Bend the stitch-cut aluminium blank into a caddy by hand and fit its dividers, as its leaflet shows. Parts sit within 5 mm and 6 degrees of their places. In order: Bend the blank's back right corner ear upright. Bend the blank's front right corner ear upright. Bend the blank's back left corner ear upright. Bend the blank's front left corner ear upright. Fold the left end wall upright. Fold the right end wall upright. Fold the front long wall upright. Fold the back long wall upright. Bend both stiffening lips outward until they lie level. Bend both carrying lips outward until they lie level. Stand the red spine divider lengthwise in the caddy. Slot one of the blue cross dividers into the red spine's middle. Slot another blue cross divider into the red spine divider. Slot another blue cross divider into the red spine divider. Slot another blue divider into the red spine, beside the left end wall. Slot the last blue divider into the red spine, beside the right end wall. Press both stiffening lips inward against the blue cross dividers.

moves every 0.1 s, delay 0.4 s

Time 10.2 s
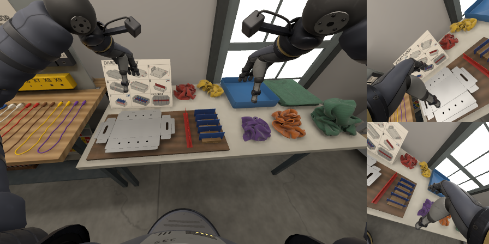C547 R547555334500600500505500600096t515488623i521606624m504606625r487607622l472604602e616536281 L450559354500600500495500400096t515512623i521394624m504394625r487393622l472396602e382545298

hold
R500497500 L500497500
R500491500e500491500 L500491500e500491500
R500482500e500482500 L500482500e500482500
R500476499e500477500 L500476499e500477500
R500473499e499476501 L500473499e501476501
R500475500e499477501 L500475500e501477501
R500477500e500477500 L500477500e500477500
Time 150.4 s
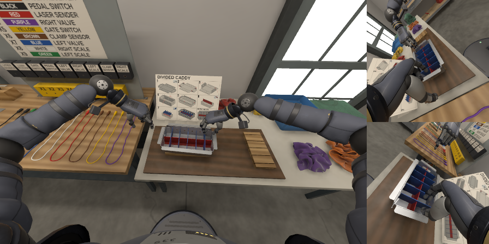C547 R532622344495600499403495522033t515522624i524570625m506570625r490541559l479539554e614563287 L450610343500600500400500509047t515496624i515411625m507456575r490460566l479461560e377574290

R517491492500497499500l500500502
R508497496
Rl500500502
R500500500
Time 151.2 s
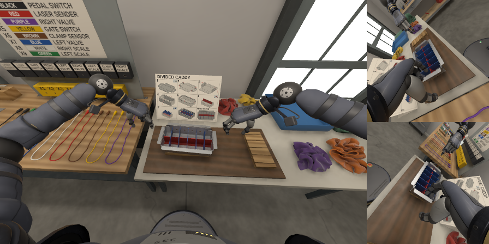C547 R554609333500600500401500513052t515513624i524580625m506580625r490540566l479539559e625557270 L450609343500600500400500509047t515496624i515411625m507456575r490460566l479461560e376574290

Rt500482500i495517500m499469471
Rt500479499i494520498m500469458
Rt500484498i494514498m501483464
Rm501494478
hold
Rm500499496
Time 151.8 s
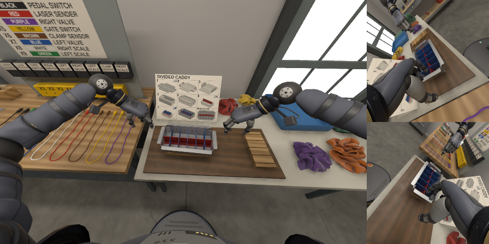C547 R554609333500600500401500513057t515504625i521592626m505561613r490540566l479539559e625557270 L450609343500600500400500509047t515496624i515411625m507456575r490460566l479461560e376574290

R499500501500501499500t500503501i500496501 L501500499500499500500t500495500i500505500
R492501506498508498500t500511501i500488501 L508501497501493498500t500494500i500506500
R484503511497515497500i500488500 L516503494502487496500e493499490
R480503513497517497500t500513500i500492499 L519503493503484496500t500496500i500504500m500500499
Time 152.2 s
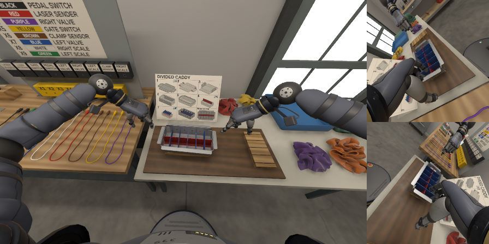C547 R554609333500600500401500513071t515488623i515604624m506544576r490540566l479539559e625557270 L450609343500600500400500509047t515496624i515411625m507456575r490460566l479461560e376574290

R480503513497518497500t500511500i500492499 L519503492503483496500t500491500i500510500m500500497r500500498l500500498
R481504513496519497500t500511500 L520504492503483495500t500499500i500500501m499500500r499500500l501500500
R481503514496518496500t500506500i500494500e486492520 L520503492504484495500i500498500m500500501r500500501
R480503514497518496500t500503500i500497500e485491520 L520503492503484496500i500495500r500500501l500500501
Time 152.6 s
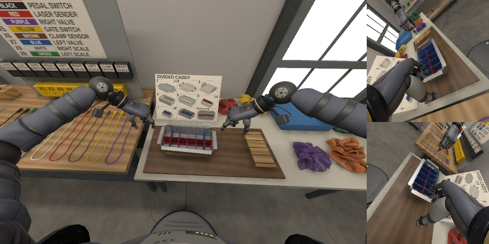C547 R551610335502600497403503524055t515497625i515592626m506543574r490540566l479539559e623556273 L453610342502600502400502499039t515491624i515416625m507456575r490460566l479461560e375574288

R480503513497518496500t500510500i500489500m500500498r500500498l500500499e483491520 L520503492503483495500
R481503513496519497500t500503500i500496500m500501500r499500500l501500500e482492520 L520504492503483495500
R481503514497519497500t500499500i500502500 L520503492503484496500
R481503514497518496500t500496500m500500501r500500501l500500501 L521503492503484496500
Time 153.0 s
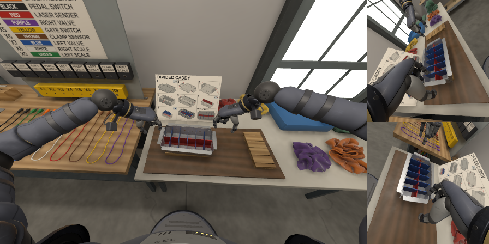C547 R542612341505599490413510549040t515509624i515584625m506543574r490540566l479539559e618554281 L462612339507599507404509474034t515487624i515419626m506456574r490460566l479461559e372575284

R482504514496518496500 L521504492503483495500
R481503514496518497500 L520503493503483495500
R481503513497519497500 L520503493503483496500
R481503513497519496500 L521503492504483496500
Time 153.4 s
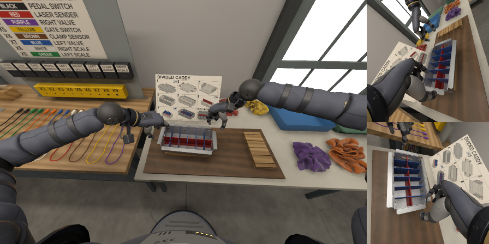C547 R534613347507598482430517570033t515513624i515579625m506544574r490540566l479539559e611551290 L471613335511598514414517452037t515489624i515418625m507456575r490460566l478461560e373578284

R482503513497518496500 L521503492504483496500
R481504513496518497500e471494516 L520503493503484496500
R481504514496518497500 L520503493503484496500
R481503514497518496500 L521503492503483496500e537528510
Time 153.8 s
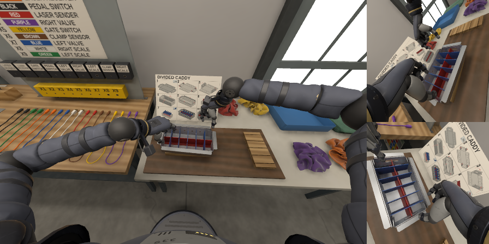C547 R526615353506597475453525585037t515511624i515583625m506544574r490540566l478539560e601549299 L480615332513597521430524433037t515489624i515418625m507456575r490460566l478461560e379587286

R482505513497518496500 L520505492503484496500e538526507
R485512511497515497500 L516513494503487497500e530524500
R488520508498511498500 L512521496502491498500e519520494
R493520504499506499500 L506520498501495499500
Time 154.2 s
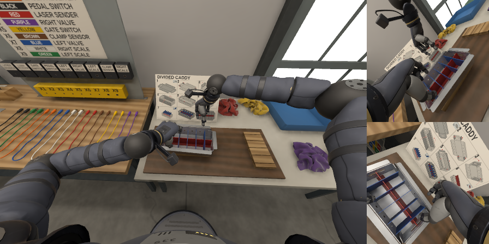C547 R518616359502595467479532592037t515511624i515583625m506544574r490540566l478539560e588547307 L489616329514595529450532420037t515489624i515418625m507456575r490460566l478461560e392600290

R498516501 L502515499
R501509500 L500508499
hold
hold
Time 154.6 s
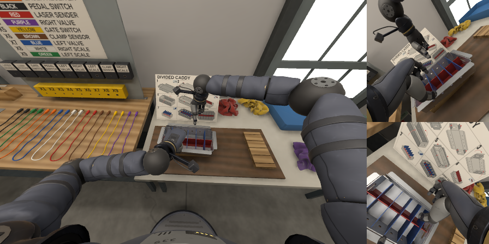C547 R511621363499593463502537593037t515511624i515583625m506544574r490540566l478539560e575549312 L496621327512593535468537413037t515489624i515417625m507456575r490460566l478461560e405610291

hold
R500505499 L500505501
R500511498 L501511501
R499513496 L501513502
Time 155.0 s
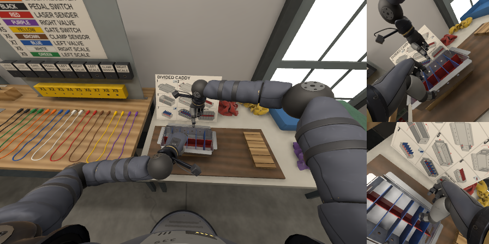C547 R510626364498593462503538593037t515511624i515583625m506544574r490540566l478539560e574552312 L496625326512593535470537412037t515489624i515417625m507456575r490460566l478461560e405612289

R499510495 L501510504
R499506494 L500506506
R500503494 L501503507
R500501495 L501501506
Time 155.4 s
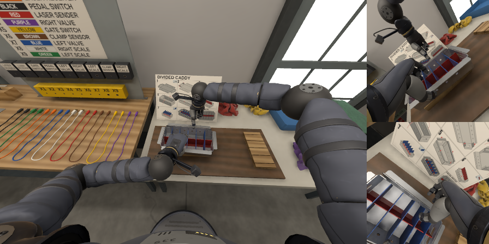C547 R511629363498593462503538593037t515511624i515583625m506544574r490540566l478539560e574553312 L497628327512593535470537412037t515489624i515417625m507456575r490460566l478461560e404613288

R500500496 L501500504
R500499496
R500499496 L500499502
R499499496i500498500
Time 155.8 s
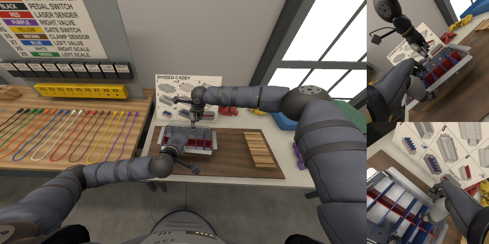C547 R510631361498593463503537593037t515511624i515583625m506544574r490540566l478539560e575554312 L497631329512593535470537412037t515489624i515417625m507456575r490460566l478461560e404613287

R499499497i500496500 L500500501t500497501
R499498497 L500500501
R499499496i500493501 Lt499495501
Ri500492501 Lt499494500
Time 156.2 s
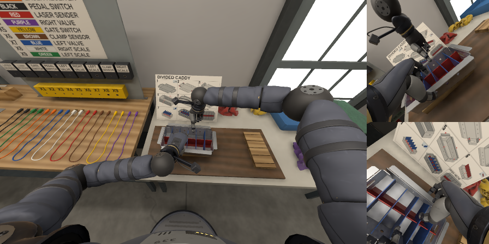C547 R510631359498593463503537593039t515511624i515586625m506544574r490540566l478539560e576554312 L497631330512593535470537412040t515492624i515417625m507456575r490460566l478461560e404613287

Ri500490501 Lt499493500
Ri501488500 Lt499493499
Ri501487500 Lt499492499
Ri501487500
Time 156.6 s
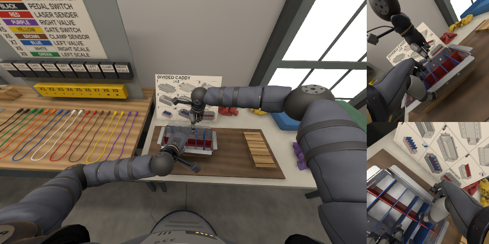C547 R510631358498593463503537593041t515511624i515589625m506544574r490540566l478539560e576553312 L497631330512593535470537412041t516493625i515417625m507456575r490460566l478461560e404613287

Ri502487499 Lt499491500
Ri502486499 Lt499490500
hold
Ri501488499 Lt500489500
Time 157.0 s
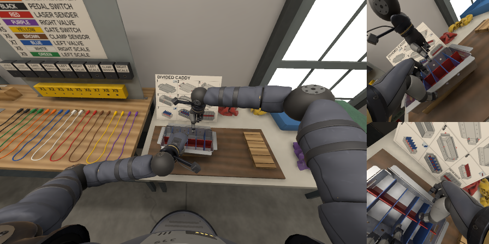C547 R510631358498593463503537593040t515511624i514587625m506544574r490540566l478539560e576553312 L497631330512593535470537412041t515493624i515417625m507456575r490460566l478461560e404613287

Lt500488499
R499499497
R499499496i501488500 Lt500488499
R498499496 L500499502t500488499
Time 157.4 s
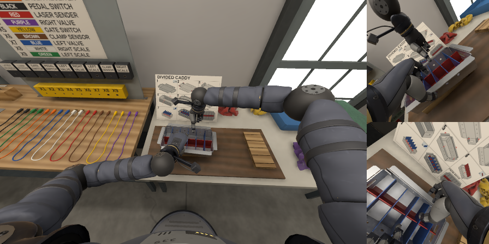C547 R510631358498593463504537593038t515511624i515584625m506544574r490540566l478539560e576553312 L497631330512593535470537412040t515492624i515417625m507456575r490460566l478461560e404613287

R498499495 L500498502
R498499495
R499499495 L500498502t500488500
R499499495499500500500i502489499
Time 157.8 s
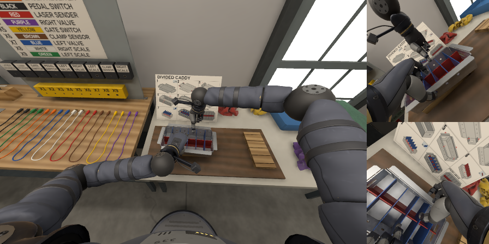C547 R510631358498593463504537593037t515511624i515583625m506544574r490540566l478539560e576553312 L497631330512593535470537412039t515491624i515417625m507456575r490460566l478461560e404613287

hold
Lt500487499
hold
Lt500486499
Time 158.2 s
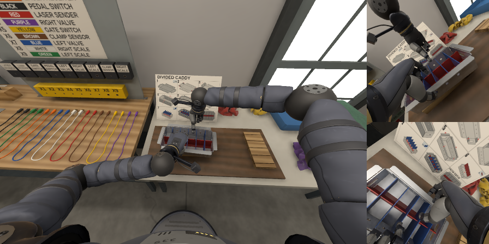C547 R510630357498593463504537593037t515511624i515583626m506544574r490540566l478539560e577553311 L497631330512593535470537412039t515491624i515417625m507456575r490460566l478461560e404613287

hold
Ri501488499
Lt500486499
Lt500485499
Rt500498500i501489500 Lt501487499i500498500
R498500500 L500498499
R499500503 L499498495
R500499505i502491500 L499498493e498499500
R500498506 L500496493t500491499
R499492504i501497499e498493500 L500485495t500496500
R500485502i500500499 L498474497500502500500t499500500
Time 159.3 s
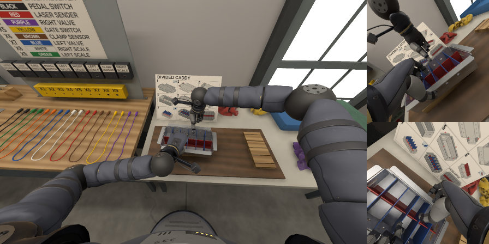C547 R510630358498593463504537593038t515510624i515582626m506544574r490540566l478539560e577553312 L497631329512593535470537412037t515489624i515416625m507456575r490460566l478461560e404613287

R500480501i499507500 L491472502499507502500t500509501
R501481499i499509501 L484477506498513504500t500510501
R504483492501501500500 L480485508497517504500t500509501
R507487484502502500500i499504500 L478492509497518504500t500505500
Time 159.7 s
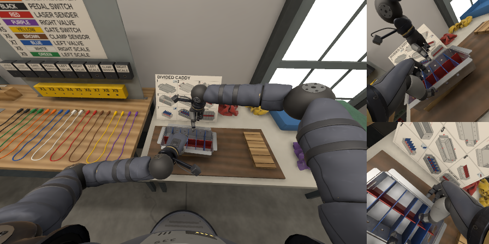C547 R510629360498593462504538592035t515509624i517574625m506544574r490540566l478539560e575552312 L496628327512593535470537412028t515479624i515416625m507456575r490460566l478461560e404612288

R511492477503502499500 L478494509497518504500
R513498473504502499500 L478495509497518505500
R513501472504502500500e521492490 L478495510497518505500
R513501472503502500500e519492490 L478495510496518504500
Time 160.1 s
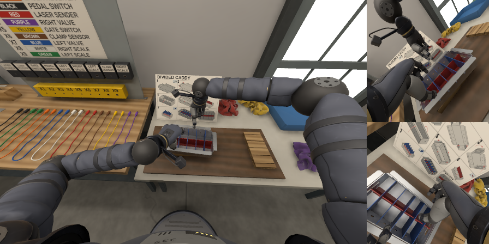C547 R511620357498593463504537593039t515509624i516583626m506544574r490540566l478539560e578548311 L490618330514594530451533419038t515489625i515416625m507456575r490460566l478461560e395602290

R512501471503502500500 L478495510496518504500
R512501471503502500500 L479496509497518504500
R513501472503502500500 L479495509497518504500
R513501472503503499500 L478495509496518505500
